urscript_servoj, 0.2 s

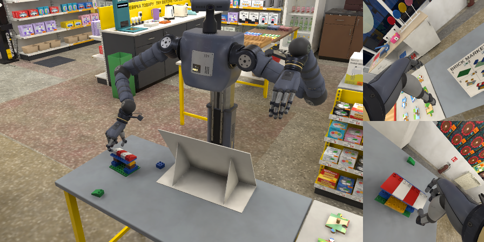R joints 36 56 -67 110 17 -60 70, 505 -259 89, 4 -2 -100, 100 -7 4, 34, tips 15 13 110, 15 81 112, 6 43 67, -10 42 59, -22 41 53. L joints -3 68 48 119 78 -103 12, 381 476 443, 0 0 -100, -100 0 0, 96, tips 15 12 123, 21 -106 124, 4 -106 125, -13 -107 122, -28 -104 102. Torso joints 776. Base. Camera 1394 767 907, -73 -51 -45, -57 82 -2
servoj([0.6211, 0.9759, -1.1710, 1.9154, 0.2954, -1.0416, 1.2210]) # right
rq_move(164) # right
set_thumb([0.015, 0.013, 0.110]) # right
set_index([0.015, 0.081, 0.112]) # right
set_middle([0.006, 0.043, 0.067]) # right
set_ring([-0.010, 0.042, 0.059]) # right
set_little([-0.022, 0.041, 0.053]) # right
servoj([-0.0476, 1.1791, 0.8394, 2.0815, 1.3572, -1.8055, 0.2113]) # left
rq_move(0) # left
set_thumb([0.015, 0.012, 0.123]) # left
set_index([0.021, -0.106, 0.124]) # left
set_middle([0.004, -0.106, 0.125]) # left
set_ring([-0.013, -0.107, 0.122]) # left
set_little([-0.028, -0.104, 0.102]) # left
set_torso([0.776])
set_base([0.000, 0.000, 0.0000])

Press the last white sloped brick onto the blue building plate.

servoj([0.6334, 0.9769, -1.1656, 1.9228, 0.3134, -1.0533, 1.2100]) # right
rq_move(165) # right
set_thumb([0.015, 0.012, 0.111]) # right
set_middle([0.006, 0.043, 0.073]) # right
set_ring([-0.010, 0.042, 0.063]) # right
set_little([-0.022, 0.040, 0.056]) # right
servoj([-0.0481, 1.1793, 0.8375, 2.0811, 1.3565, -1.8038, 0.2115]) # left
set_base([0.000, 0.000, 0.0005])
